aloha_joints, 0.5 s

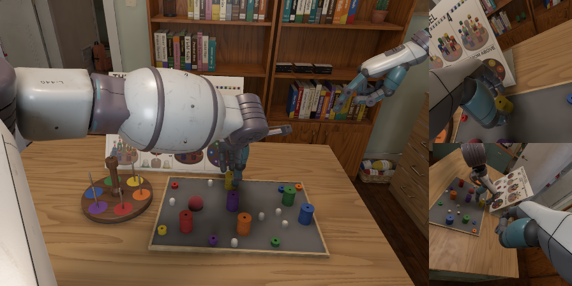R joints 130 53 -73 86 111 -78 -32, 802 -261 251, 0 0 -100, 39 92 0, 0, tips 44 96 117, 40 136 150, 8 50 80. L joints 144 35 -114 106 62 -68 90, 817 79 59, 0 -1 -100, -98 -17 0, 45, tips 21 -25 153, 34 -91 155, 9 -91 154. Torso joints 281. Camera 181 204 530, 86 -10 -50, -10 -99 3
[2.512, 0.604, -1.987, 1.845, 1.079, -1.193, 1.568, 0.38, 0.021, -0.025, 0.153, 0.034, -0.091, 0.155, 0.009, -0.091, 0.154, 2.274, 0.932, -1.281, 1.508, 1.936, -1.367, -0.554, 0.00, 0.044, 0.096, 0.117, 0.040, 0.136, 0.150, 0.008, 0.050, 0.080, 0.281]

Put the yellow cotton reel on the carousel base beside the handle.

[2.500, 0.606, -1.985, 1.845, 1.068, -1.192, 1.571, 0.07, 0.021, -0.043, 0.153, 0.034, -0.072, 0.155, 0.009, -0.073, 0.154, 2.272, 0.932, -1.281, 1.507, 1.936, -1.366, -0.555, 0.00, 0.044, 0.096, 0.117, 0.040, 0.136, 0.149, 0.008, 0.049, 0.080, 0.282]
